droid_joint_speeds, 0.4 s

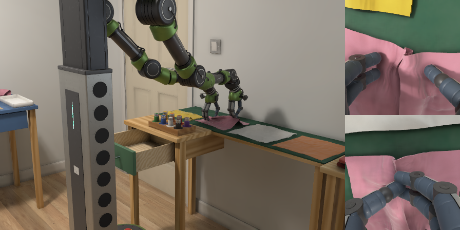R joints -14 36 54 -12 -52 -161, 728 -83 839, -2 0 -100, -100 3 2, 0, tips 0 -5 140, 12 -1 143, -12 -2 145. L joints -12 37 46 -12 -44 -160, 727 97 799, -1 0 -100, 100 2 -1, 56, tips 0 38 145, 12 -36 147, -12 -36 146. Torso joints 644. Base. Camera -813 -1392 1337, 62 75 -24, 77 -64 0

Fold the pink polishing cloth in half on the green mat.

[0.00, 0.01, -0.01, 0.00, 0.01, 0.00, 1.00, 0.000, 0.000, 0.000, 0.000, 0.000, 0.000, 0.000, 0.000, 0.000, 0.00, 0.03, -0.10, -0.02, 0.07, 0.02, 0.55, 0.000, -0.001, 0.002, 0.000, 0.000, 0.000, 0.000, 0.000, 0.000, 0.000, 0.000, 0.000, 0.000]
